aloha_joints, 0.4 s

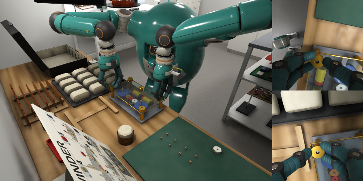R joints 112 63 -68 120 98 -92 -69, 428 -113 876, -1 0 -100, -88 47 1, 14, tips 0 -18 145, 12 13 146, -12 13 147. L joints 141 64 -103 124 -72 70 68, 405 107 877, -1 0 -100, 97 -26 -1, 13, tips 0 17 145, 12 -12 146, -12 -15 147. Torso joints 361. Base. Camera 953 273 1291, -73 -37 -57, -45 89 -1
[2.461, 1.118, -1.792, 2.168, -1.250, 1.226, 1.179, 0.11, 0.000, 0.017, 0.145, 0.012, -0.012, 0.146, -0.012, -0.015, 0.147, 1.961, 1.094, -1.193, 2.099, 1.713, -1.607, -1.200, 0.11, 0.000, -0.018, 0.145, 0.012, 0.013, 0.146, -0.012, 0.013, 0.147, 0.361, 0.000, 0.000, 0.000]

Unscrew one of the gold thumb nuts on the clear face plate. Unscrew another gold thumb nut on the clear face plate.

[2.557, 1.106, -1.895, 2.166, -1.204, 1.164, 2.105, 0.00, 0.000, -0.004, 0.136, 0.012, 0.001, 0.140, -0.012, 0.004, 0.139, 1.927, 1.079, -1.138, 2.094, 1.701, -1.652, -2.153, 0.00, 0.000, -0.005, 0.140, 0.012, 0.001, 0.141, -0.012, 0.000, 0.142, 0.358, 0.000, 0.000, 0.000]
